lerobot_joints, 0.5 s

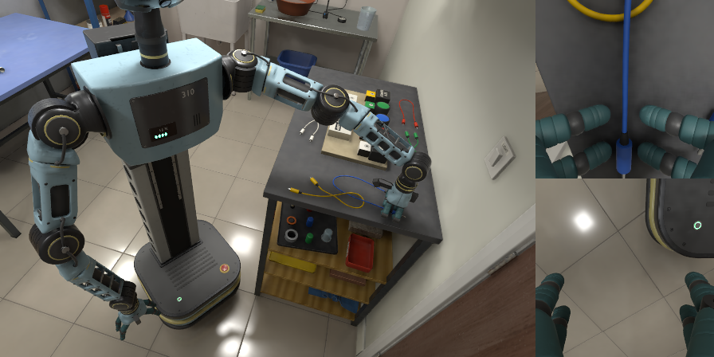R joints 18 30 -99 46 -137 19 146, 203 -292 449, 0 0 -100, 0 100 0, 112, tips 19 -66 131, 19 66 131, -19 66 131, -19 -66 131. L joints 79 42 -108 28 109 -71 -81, 560 505 842, 0 0 -100, -42 91 0, 22, tips 19 19 108, 19 -19 108, -19 -19 108, -19 19 109. Torso joints 716. Base. Camera 721 -261 1612, -49 50 -72, 64 76 9
{"right_j1.pos": 17.6, "right_j2.pos": 29.8, "right_j3.pos": -99.0, "right_j4.pos": 46.1, "right_j5.pos": -136.9, "right_j6.pos": 19.1, "right_j7.pos": 146.5, "right_grip.pos": 100, "right_thumb_x.pos": 18.6, "right_thumb_y.pos": -65.9, "right_thumb_z.pos": 131.1, "right_index_x.pos": 18.6, "right_index_y.pos": 65.7, "right_index_z.pos": 131.2, "right_middle_x.pos": -18.6, "right_middle_y.pos": 65.7, "right_middle_z.pos": 131.2, "right_ring_x.pos": -18.6, "right_ring_y.pos": -65.7, "right_ring_z.pos": 131.2, "left_j1.pos": 79.0, "left_j2.pos": 41.9, "left_j3.pos": -108.0, "left_j4.pos": 27.8, "left_j5.pos": 109.0, "left_j6.pos": -70.8, "left_j7.pos": -81.1, "left_grip.pos": 20, "left_thumb_x.pos": 18.6, "left_thumb_y.pos": 19.0, "left_thumb_z.pos": 108.4, "left_index_x.pos": 18.6, "left_index_y.pos": -19.1, "left_index_z.pos": 108.4, "left_middle_x.pos": -18.6, "left_middle_y.pos": -19.1, "left_middle_z.pos": 108.5, "left_ring_x.pos": -18.6, "left_ring_y.pos": 19.2, "left_ring_z.pos": 108.5, "t1.pos": 715.7, "forward.pos": 0.0, "left.pos": 0.0, "turn_left.pos": 0.0}

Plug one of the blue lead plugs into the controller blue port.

{"right_j1.pos": 17.7, "right_j2.pos": 29.8, "right_j3.pos": -99.0, "right_j4.pos": 46.3, "right_j5.pos": -136.7, "right_j6.pos": 19.3, "right_j7.pos": 146.4, "right_grip.pos": 100, "right_thumb_x.pos": 18.6, "right_thumb_y.pos": -65.8, "right_thumb_z.pos": 131.2, "right_index_x.pos": 18.6, "right_index_y.pos": 65.7, "right_index_z.pos": 131.2, "right_middle_x.pos": -18.6, "right_middle_y.pos": 65.7, "right_middle_z.pos": 131.2, "right_ring_x.pos": -18.6, "right_ring_y.pos": -65.7, "right_ring_z.pos": 131.2, "left_j1.pos": 77.8, "left_j2.pos": 40.5, "left_j3.pos": -107.5, "left_j4.pos": 25.2, "left_j5.pos": 109.5, "left_j6.pos": -70.8, "left_j7.pos": -82.3, "left_grip.pos": 12, "left_thumb_x.pos": 18.6, "left_thumb_y.pos": 15.0, "left_thumb_z.pos": 109.2, "left_index_x.pos": 18.6, "left_index_y.pos": -14.9, "left_index_z.pos": 109.1, "left_middle_x.pos": -18.6, "left_middle_y.pos": -14.9, "left_middle_z.pos": 109.2, "left_ring_x.pos": -18.6, "left_ring_y.pos": 15.2, "left_ring_z.pos": 109.3, "t1.pos": 715.1, "forward.pos": -0.1, "left.pos": 0.0, "turn_left.pos": 0.0}
